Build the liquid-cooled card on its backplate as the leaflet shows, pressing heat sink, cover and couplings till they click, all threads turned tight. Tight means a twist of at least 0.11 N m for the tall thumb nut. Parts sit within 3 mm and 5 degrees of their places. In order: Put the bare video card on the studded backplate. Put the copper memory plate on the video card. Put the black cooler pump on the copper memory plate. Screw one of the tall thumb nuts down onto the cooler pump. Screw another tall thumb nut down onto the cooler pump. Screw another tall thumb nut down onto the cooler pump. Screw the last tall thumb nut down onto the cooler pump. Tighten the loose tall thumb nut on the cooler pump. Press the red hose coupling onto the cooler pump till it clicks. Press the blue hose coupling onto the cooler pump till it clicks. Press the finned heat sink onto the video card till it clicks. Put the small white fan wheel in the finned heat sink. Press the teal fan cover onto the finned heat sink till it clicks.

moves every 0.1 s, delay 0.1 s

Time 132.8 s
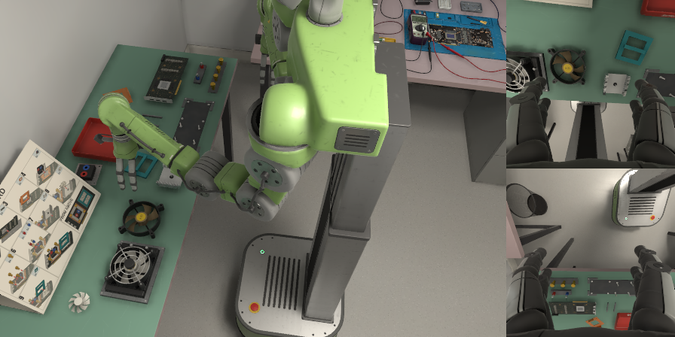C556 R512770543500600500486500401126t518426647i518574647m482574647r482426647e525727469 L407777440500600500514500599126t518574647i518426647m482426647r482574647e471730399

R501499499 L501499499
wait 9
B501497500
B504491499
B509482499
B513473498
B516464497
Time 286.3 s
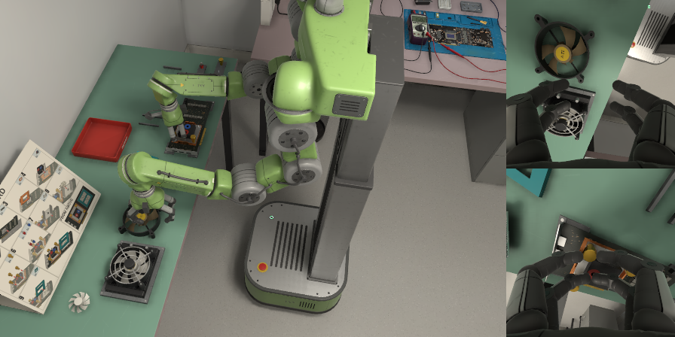C556 R428816506507600501477500597017t519483630i518516630m482508631r482493631e501754511 L422798409500600500600500506061t518538641i518462640m482461640r482539640e494763415

R501500493500543500500t500504499i500494498m500496497r500505497
R499500492500552500500
R498500492500556500500t500504499i500493498m500495498r500505497
R496500493500557500500m500495498
R495500494499556500500i500493497
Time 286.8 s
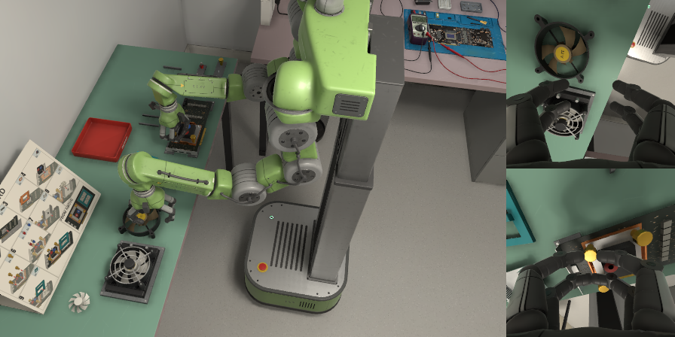C556 R428816503506600497547500588015t519485630i518515631m482507630r482495630e501758511 L422798409500600500600500506061t518538641i518462640m482461640r482539640e494763415

R494500495499556500500
R493501497500556500500
R492501499500557500500
R492500500500557500500
R492500502499556500500
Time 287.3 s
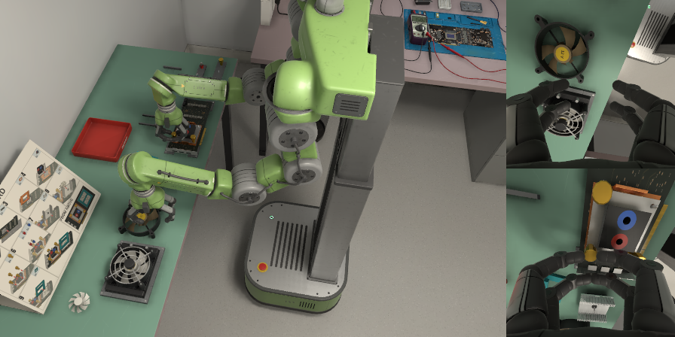C556 R423816500499600493599500489014t519485630i518516631m482507630r482495630e500763511 L422798409500600500600500506061t518538641i518462640m482461640r482539640e494763415

R493500504499556500500
R494501506500557500500
R495501507501557500500
R497500508500556501500
R498500508500556501500
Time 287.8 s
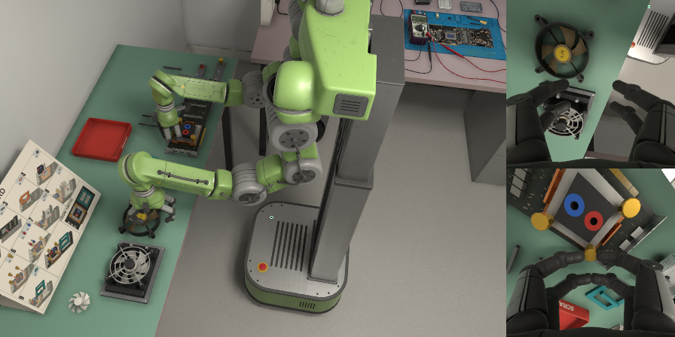C556 R420816503493600497538500407014t519485631i518515630m482507630r482495630e500766511 L422798409500600500600500506061t518538641i518462640m482461640r482539640e494763415

R500501509500557500500
R502501509500557500500
R504501508500557500500
R506501507500556500500
R507501506500556500500
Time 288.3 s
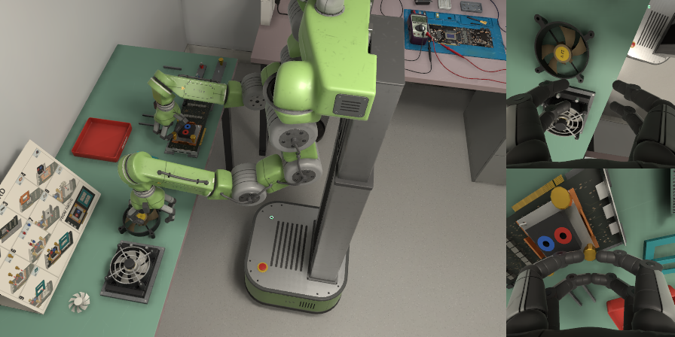C556 R420816507494600504436500423014t519485631i518515630m482507630r482495630e500768511 L422798409500600500600500506061t518538641i518462640m482461640r482539640e494763415

R508500504500557500500
R509500503501557500500
R509500501501557500500
R509501499500553500500
R507500499500539500500
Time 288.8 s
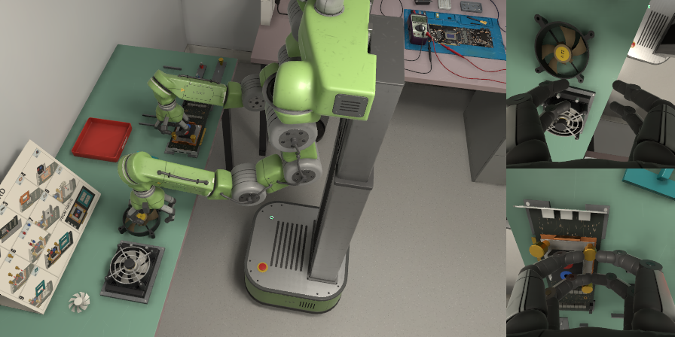C556 R425816509501600507402500519014t519485631i518515630m482507630r482495630e499769511 L422798409500600500600500506061t518538641i518462640m482461640r482539640e494763415

R504500499500523500500
R502501500500511500500
Rt500505498m500495497r500505497
hold
hold
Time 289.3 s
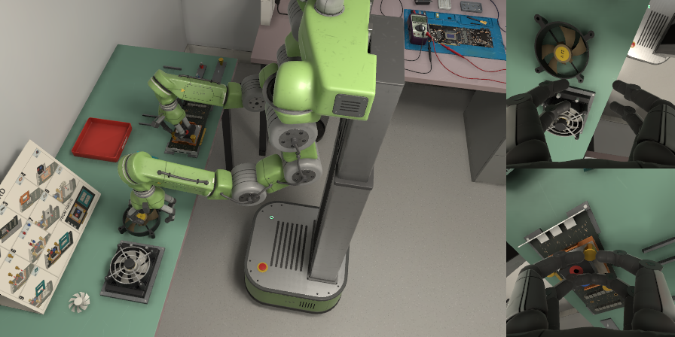C556 R426816508504600506418500558014t519485631i518515631m482507630r482495630e499770511 L422798409500600500600500506061t518538641i518462640m482461640r482539640e494763415

R501501501500497500500t500503498i500495498m500496498r500504498
R500501501500492500500t500501500i500499500m500499500r500501500
R497500503500474500500t500499500i500501500m500501500r500499500
R494500503501454500500t500498500i500502500m500501500r500499500
R493500502501445500500t500497500i500503500m500502500r500498500
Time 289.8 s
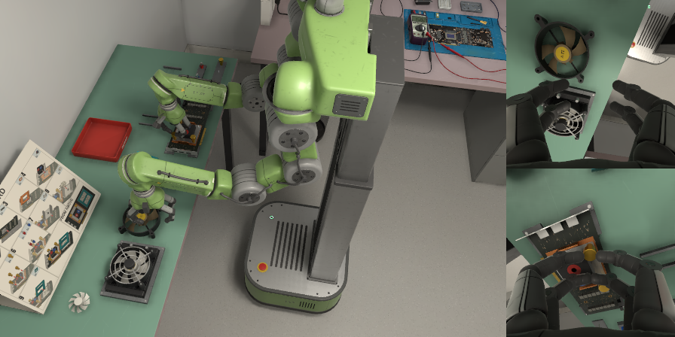C556 R426816509503600506409500542014t519484631i518515631m482507630r482494631e499770511 L422798409500600500600500506061t518538641i518462640m482461640r482539640e494763415

R493500500500444500500t500497500i500503500m500503500r500497500
R493499499500445500500t500497500i500504500m500507500r500493500
R493499497500445500500t500499500i500502500m500508500r500490500
R494499495500445501500t500501500i500499500r500492500
R496499494500445501500t500502500m500504500
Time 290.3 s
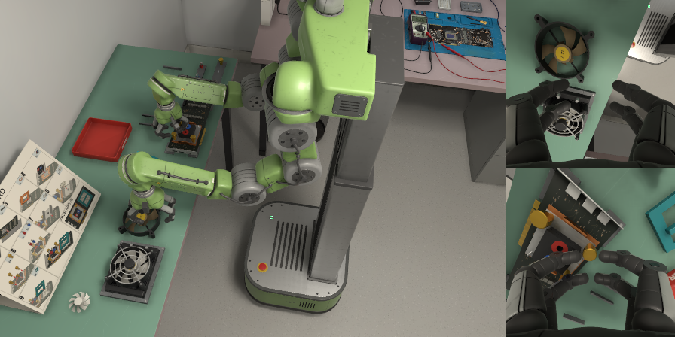C556 R421816508496600506419500442023t519480631i518519631m482513630r482487631e499768511 L422798409500600500600500506061t518538641i518462640m482461640r482539640e494763415

R497499493500445500500
R499499492500445500500
R501500492500445500500
R502500492500445500500
R503499493500444501500
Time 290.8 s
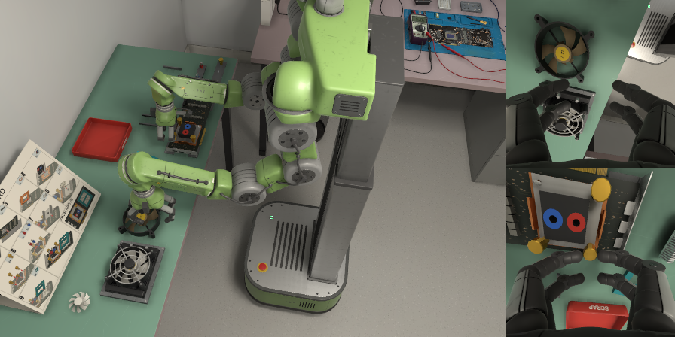C556 R419816505493600500499500400019t519482631i518517631m482517630r482483631e500767511 L422798409500600500600500506061t518538641i518462640m482461640r482539640e494763415

R505499494500445501500
R508500495500445500500
R508499495500445500500
R509499497500445500500
R509499499500444500500
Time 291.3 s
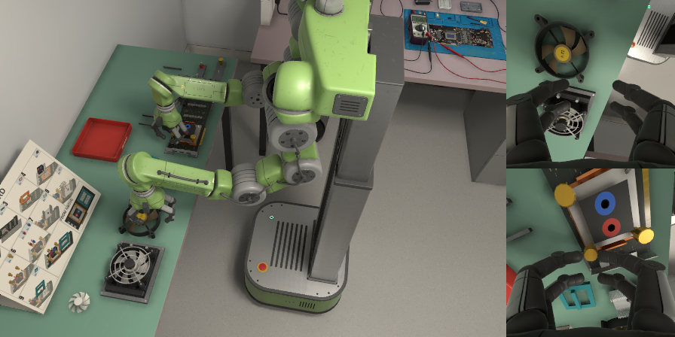C556 R422816500497600493591500459019t519482631i518517631m482517630r482483631e500765511 L422798409500600500600500506061t518538641i518462640m482461640r482539640e494763415

R509499501500444501500
R509500502500445500500
R509500504500445500500
R508499506500445500500
R506499507500445500500
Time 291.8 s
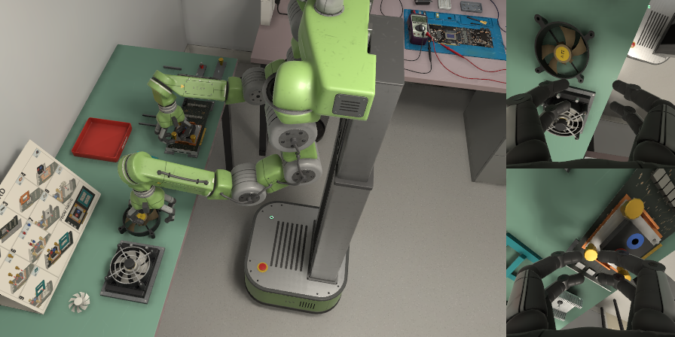C556 R427816501504600494580500559019t519482631i518517631m482517630r482483631e501761511 L422798409500600500600500506061t518538641i518462640m482461640r482539640e494763415

R504499508500444500500
R503500508500444501500
R502500508500447501500
R501500506500461500500
R500499504500476500500
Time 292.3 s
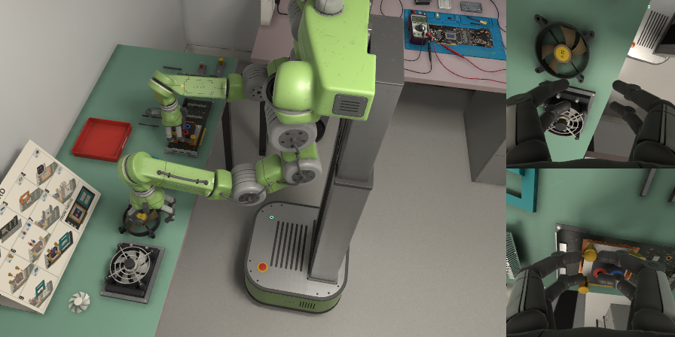C556 R428816505507600500489500599019t519482631i518517631m482517630r482483631e501757511 L422798409500600500600500506061t518538641i518462640m482461640r482539640e494763415

R500499502500488500500
hold
hold
hold
Rt500506500i500495500m500495500r500505500
R501499500500501500500
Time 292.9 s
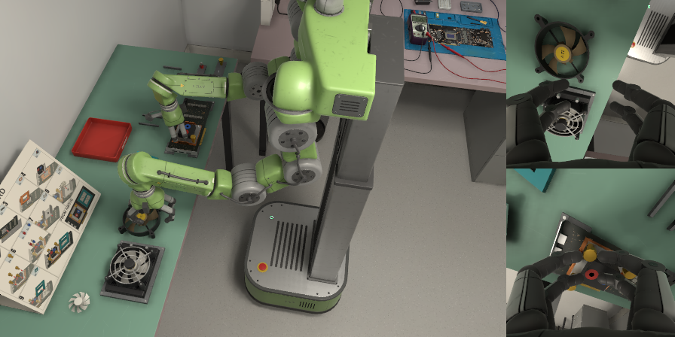C556 R428816506507600502467500594019t519483631i518517631m482517630r482483631e501756511 L422798409500600500600500506061t518538641i518462640m482461640r482539640e494763415

Rt500502500i500495500m500495500r500505500
R501500500500502500500t500499499i500500499m500495500r500505500
R501501500500505500500m500495500r500505500
R502500499500510500500m500495500r500505500
R502499497500519500500m500495500r500505500
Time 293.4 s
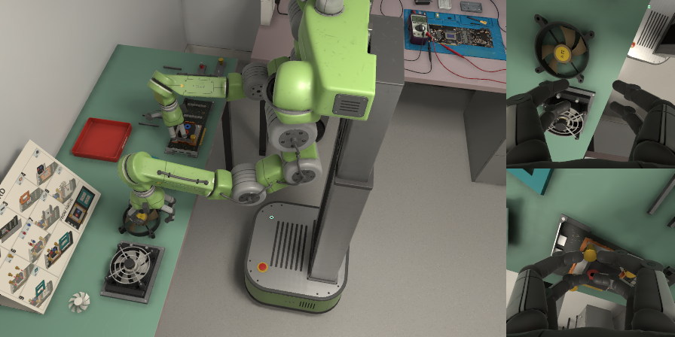C556 R428816506507600502473500596016t519484630i518516630m482510631r482490631e501756511 L422798409500600500600500506061t518538641i518462640m482461640r482539640e494763415

R502500496500529500500m500495500r500505500
R501500494500541500500t500503499i500496499m500497498r500503498
R499499493500551500500t500504498i500494497m500497496r500504496
R498500492500556500500t500505498i500493497m500495496r500505496
R496500493500557500500
